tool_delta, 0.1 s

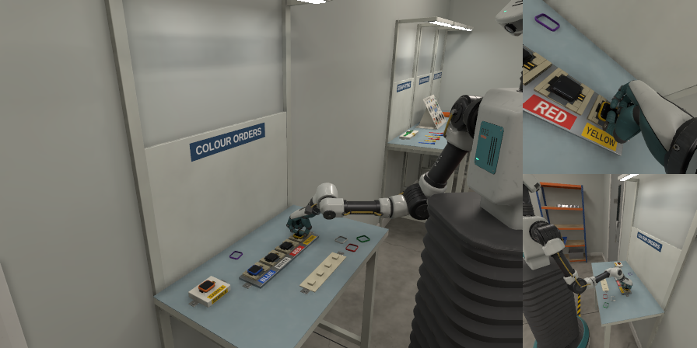R 124 679 1207, -2 100 1, -80 -2 60, 0, tips 17 38 100, 19 59 102, 6 43 70, -10 40 62, -21 40 56. Base. Camera 694, -1 33 95, 100 4 0

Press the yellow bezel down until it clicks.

R498496502502499500512t500490506i498508506m500500497r500500498l500500499 B500500500
